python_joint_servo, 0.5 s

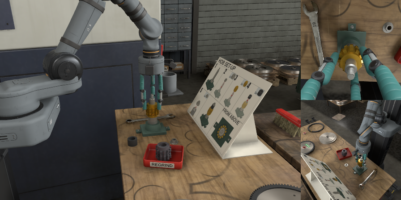R joints -26 3 26 114 -12 47 145, 509 203 120, 0 0 -100, 71 -70 0, 51. Torso joints 791. Base. Camera 352 -818 538, 13 92 -36, 99 -15 -2
arm.servo_j([-0.461, 0.056, 0.455, 1.984, -0.208, 0.815, 2.535])
arm.gripper.move(0.051)
torso.move(0.791)
base.move(0.000, 0.000, 0.000)

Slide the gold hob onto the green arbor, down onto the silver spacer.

arm.servo_j([-0.462, 0.056, 0.457, 1.986, -0.206, 0.811, 2.536])
arm.gripper.move(0.068)
